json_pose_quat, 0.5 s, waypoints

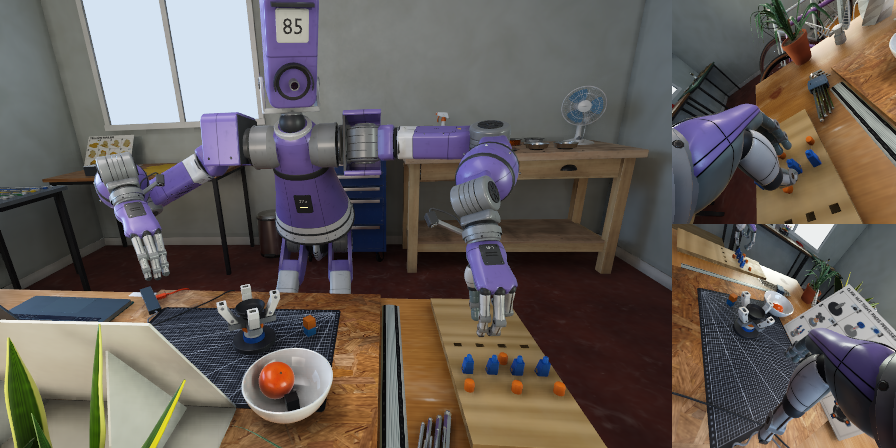R 416 -258 171, 0 -1 -100, 70 71 0, 96, tips 15 -12 123, 21 106 124, 4 106 125, -13 107 122. L 519 403 109, -1 1 -100, -99 -12 1, 29, tips 15 -25 124, 24 -69 126, 7 -69 125, -10 -40 66. Base. Camera 1081 223 479, -94 -11 -32, -11 99 -4
{"right": {"position": [0.416, -0.258, 0.171], "rotation": [0.001, 0.380, 0.925, -0.003], "gripper": 0.096, "thumb": [0.015, -0.012, 0.123], "index": [0.021, 0.106, 0.124], "middle": [0.004, 0.106, 0.125], "ring": [-0.013, 0.107, 0.122]}, "left": {"position": [0.519, 0.403, 0.109], "rotation": [0.001, 0.748, -0.664, -0.005], "gripper": 0.029, "thumb": [0.015, -0.025, 0.124], "index": [0.024, -0.069, 0.126], "middle": [0.007, -0.069, 0.125], "ring": [-0.010, -0.040, 0.066]}, "base": [0.000, 0.000, 0.000]}

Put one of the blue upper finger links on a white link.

{"left": {"position": [0.540, 0.510, 0.077], "rotation": [-0.004, 0.713, -0.702, -0.002], "thumb": [0.015, -0.024, 0.124], "middle": [0.007, -0.068, 0.125]}}
